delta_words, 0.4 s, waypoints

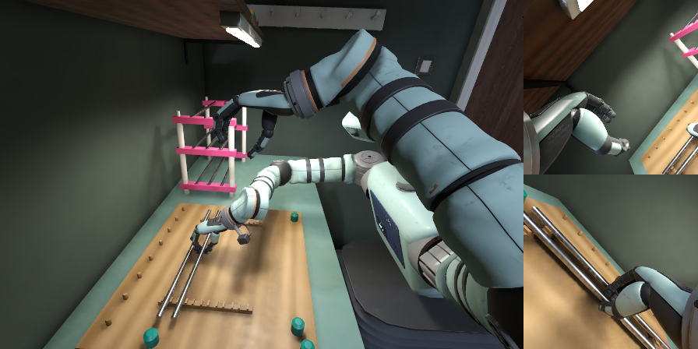R -142 481 523, -21 98 2, -98 -21 7, 9, tips 13 32 105, 18 53 106, 3 53 106. L -35 126 387, -41 90 10, 88 43 -21, 40, tips 13 -11 105, 17 -64 105, 4 -65 106. Base. Camera 512, 2 42 91, 100 -4 0

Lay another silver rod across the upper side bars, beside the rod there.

R right 1 up 5 near 1 tipaway 0 close 9t499506498i499496499m501496498 L right 0 open 1t500500500i500499501m500500500 B500500500
